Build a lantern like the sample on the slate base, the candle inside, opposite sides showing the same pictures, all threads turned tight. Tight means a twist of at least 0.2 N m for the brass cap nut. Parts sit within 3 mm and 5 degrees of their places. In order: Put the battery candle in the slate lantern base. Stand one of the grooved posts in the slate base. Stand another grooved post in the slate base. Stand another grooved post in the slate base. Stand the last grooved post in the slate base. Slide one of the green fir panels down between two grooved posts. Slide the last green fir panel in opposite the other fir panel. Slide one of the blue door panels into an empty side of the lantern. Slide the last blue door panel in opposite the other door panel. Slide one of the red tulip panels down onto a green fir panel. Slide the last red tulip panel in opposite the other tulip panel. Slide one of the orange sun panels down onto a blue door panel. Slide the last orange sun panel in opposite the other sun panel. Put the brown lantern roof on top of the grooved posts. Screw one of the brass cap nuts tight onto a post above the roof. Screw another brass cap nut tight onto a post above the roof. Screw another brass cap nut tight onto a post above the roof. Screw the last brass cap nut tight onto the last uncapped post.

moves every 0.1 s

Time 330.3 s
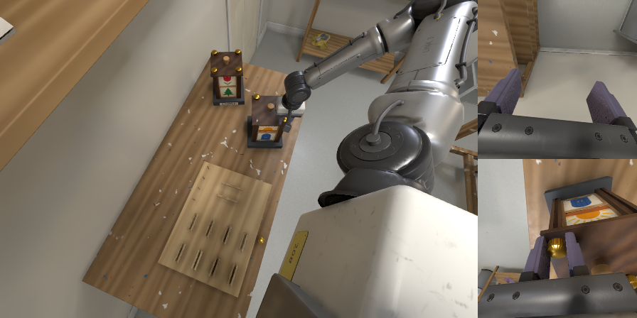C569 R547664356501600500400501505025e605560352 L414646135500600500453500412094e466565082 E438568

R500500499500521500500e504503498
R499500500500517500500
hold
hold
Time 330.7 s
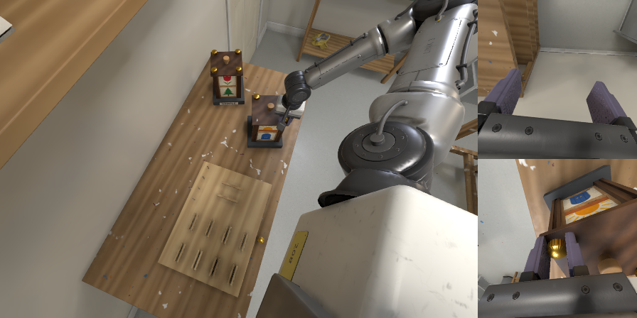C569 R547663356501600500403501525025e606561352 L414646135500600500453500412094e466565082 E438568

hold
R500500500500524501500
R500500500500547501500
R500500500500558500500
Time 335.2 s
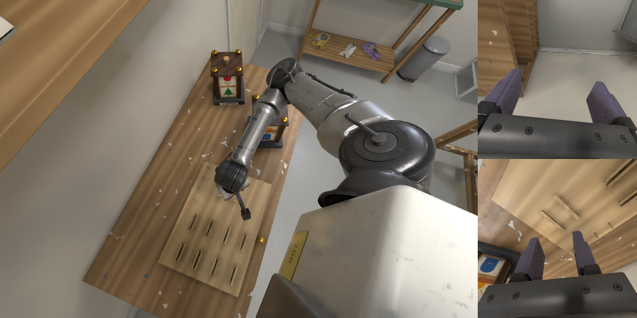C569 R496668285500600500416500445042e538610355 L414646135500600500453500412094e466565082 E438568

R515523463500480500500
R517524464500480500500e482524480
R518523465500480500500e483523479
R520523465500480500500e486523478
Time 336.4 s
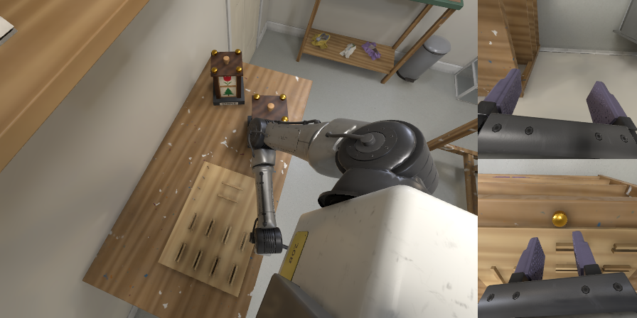C569 R523699244499600500487500401042e523638326 L414646135500600500453500412094e466565082 E438568

R507512494500493499500
R503504498
hold
hold
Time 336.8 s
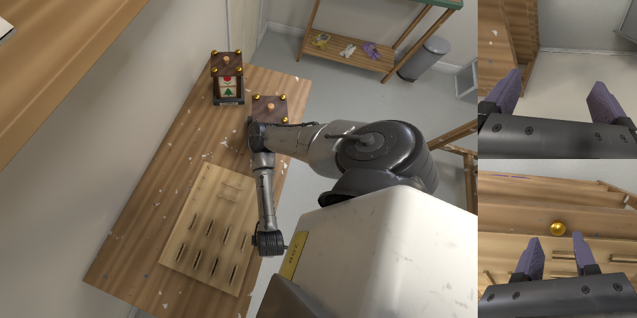C569 R524701243500600500491500400042e522639323 L414646135500600500453500412094e466565082 E438568

R500506500500496500500
R500512500500492500500
R500519500500491500500
R500521500500493500500
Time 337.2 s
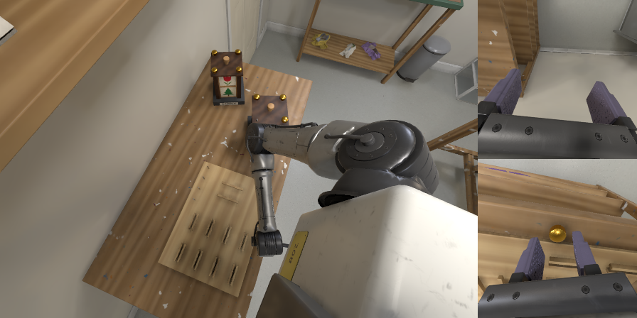C569 R524705243500600500500500400042e521640323 L414646135500600500453500412094e466565082 E438568

R500520500500496500500
R500516500e499502496
R500509500
hold
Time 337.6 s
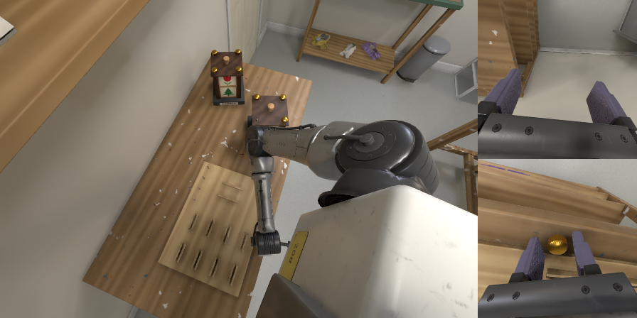C569 R524712243500600500503500400042e521641321 L414646135500600500453500412094e466565082 E438568

hold
R501500500500500500460
R500500500500500500460
R500500500500500500460
hold
R500500500500500500463
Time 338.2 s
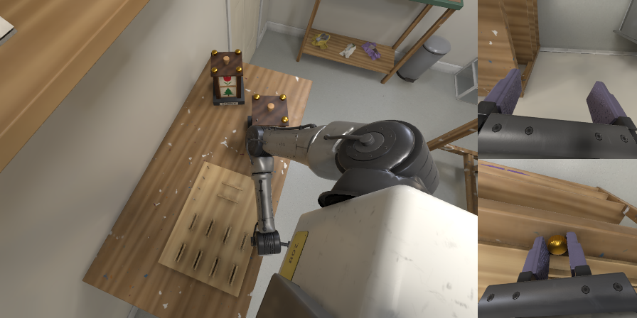C569 R524712243500600500503500400026e521641321 L414646135500600500453500412094e466565082 E438568

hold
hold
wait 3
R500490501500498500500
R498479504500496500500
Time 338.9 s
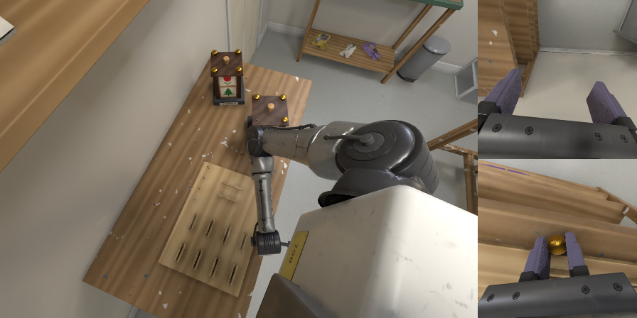C569 R524711243500600500504500400025e521640321 L414646135500600500453500412094e466565082 E438568

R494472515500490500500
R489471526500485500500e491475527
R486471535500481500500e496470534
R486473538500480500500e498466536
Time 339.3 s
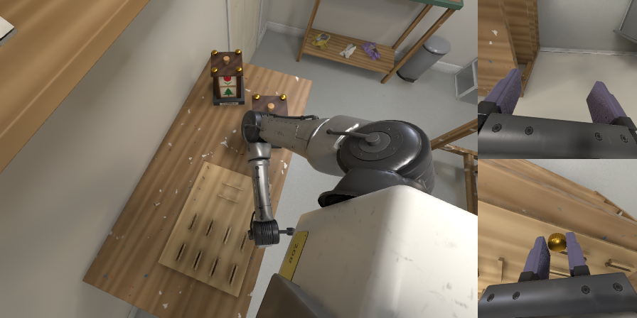C569 R520699253500600500523500403026e518631331 L414646135500600500453500412094e466565082 E438568

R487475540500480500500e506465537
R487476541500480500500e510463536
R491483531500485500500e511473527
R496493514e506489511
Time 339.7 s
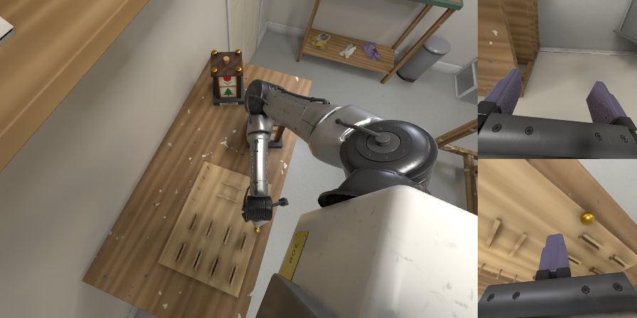C569 R515689269500600500548500412000e521617346 L414646135500600500453500412094e466565082 E438568

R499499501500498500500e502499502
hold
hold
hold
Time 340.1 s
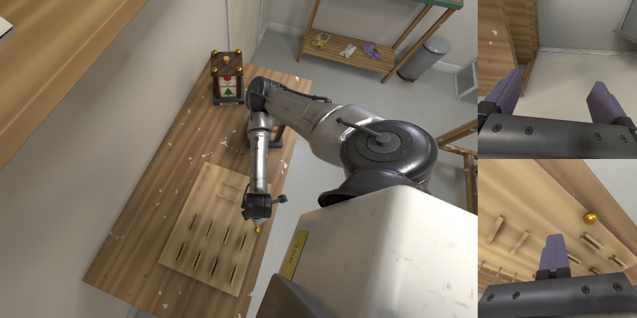C569 R515689269500600500550500413000e522616346 L414646135500600500453500412094e466565082 E438568

hold
R502500495500495500540
R503501490500490500540
R505503485500486500540e492511488
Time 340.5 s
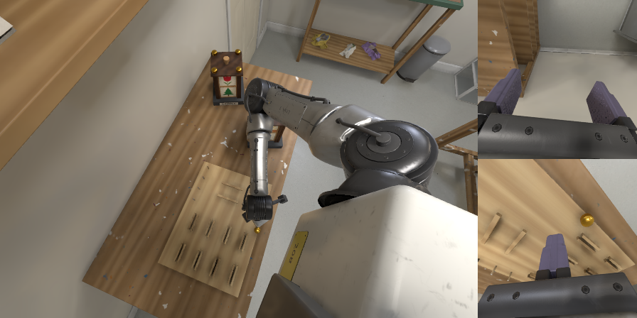C569 R516689267500600500556500417000e520617345 L414646135500600500453500412094e466565082 E438568

R505505483500483500540e496516486
R506507482500482500536e495516485
R506509482500481500500e495515484
R506511483500481500500e497515484
